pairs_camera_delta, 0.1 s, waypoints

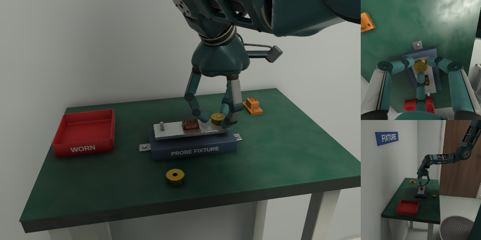R 73 -8 568, 3 88 48, -57 41 -71, 33, tips 0 -26 152, 21 12 151, -21 12 151. Base. Camera 326, -4 -88 -48

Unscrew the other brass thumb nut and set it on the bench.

position x=+0 y=+0 z=+1 rotation rx=+0.4 ry=+13.9 rz=+7.6 grip=+6 thumb thumb_x=+0 thumb_y=-2 thumb_z=+0 index index_x=+3 index_y=+2 index_z=+0 middle middle_x=-3 middle_y=+2 middle_z=+0 | base forward=+0 left=+0 turn_left=+0.0
